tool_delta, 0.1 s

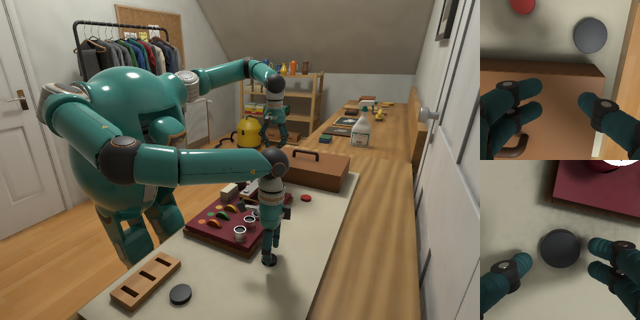R 66 461 535, 0 100 0, 24 0 97, 48, tips 0 -33 145, 12 32 146, -12 32 146. L 127 342 1006, 0 100 0, -87 0 49, 30, tips 0 24 145, 12 -23 147, -12 -23 147. Base. Camera 508, -1 37 93, 100 2 0

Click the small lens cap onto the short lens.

R500500517500500500501t500500500i500501500m500500500 L500500500500500500501t500500500i500500500m500501500 B500500500
